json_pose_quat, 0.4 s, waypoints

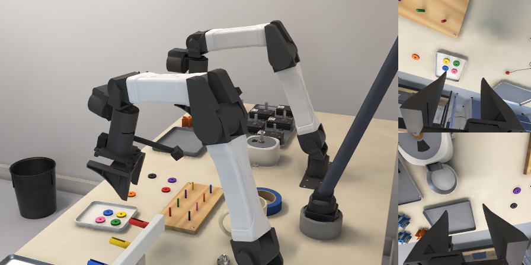R 398 -296 122, 4 2 -100, 2 100 2, 75. L 418 177 122, 24 3 -97, -18 98 -1, 75. Camera -148 1164 712, 34 -86 -37, -93 -37 -1
{"right": {"position": [0.398, -0.296, 0.122], "rotation": [0.020, 0.009, 1.000, 0.010], "gripper": 0.075}, "left": {"position": [0.418, 0.177, 0.122], "rotation": [0.120, -0.090, 0.989, 0.005], "gripper": 0.075}}

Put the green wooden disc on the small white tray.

{"left": {"position": [0.408, 0.180, 0.121], "rotation": [0.114, -0.090, 0.989, 0.007]}}
